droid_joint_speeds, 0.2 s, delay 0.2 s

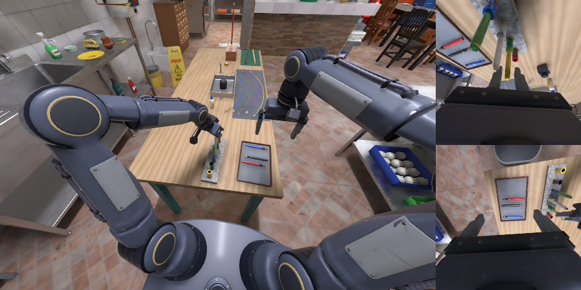R joints -18 18 13 81 -21 91 31, 429 -118 274, 0 0 -100, 0 100 0, 110. L joints -9 22 6 105 -23 30 -3, 522 106 134, 43 -25 -87, 50 87 0, 26. Torso joints 430. Camera 48 14 638, 62 11 -77, 18 -98 0

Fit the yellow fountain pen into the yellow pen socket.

[0.00, 0.00, 0.00, 0.00, 0.00, 0.00, 0.00, 0.00, 0.00, 0.00, 0.00, 0.00, 0.00, 0.00, 0.00, 1.00, 0.000]
